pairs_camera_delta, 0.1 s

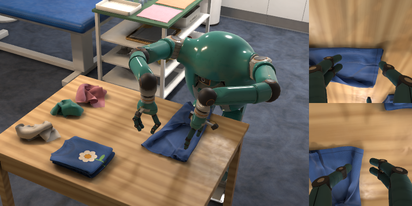R -33 110 1860, -4 83 55, -88 -29 38, 39, tips 0 -28 145, 12 28 147, -12 28 147. L 155 151 1821, -21 74 63, -46 50 -73, 83, tips 0 50 146, 12 -50 147, -12 -49 147. Base. Camera 1978, 2 -84 -55

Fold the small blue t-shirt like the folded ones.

R: position x=-2 y=+2 z=-3 rotation rx=-0.3 ry=-1.4 rz=-0.5 grip=+1 thumb thumb_x=+0 thumb_y=+0 thumb_z=+0 index index_x=+0 index_y=+0 index_z=+0 middle middle_x=+0 middle_y=+0 middle_z=+0 | L: position x=+0 y=+2 z=-2 rotation rx=-0.2 ry=-0.1 rz=+0.0 grip=+1 thumb thumb_x=+0 thumb_y=+0 thumb_z=+0 index index_x=+0 index_y=-1 index_z=+0 middle middle_x=+0 middle_y=-1 middle_z=+0
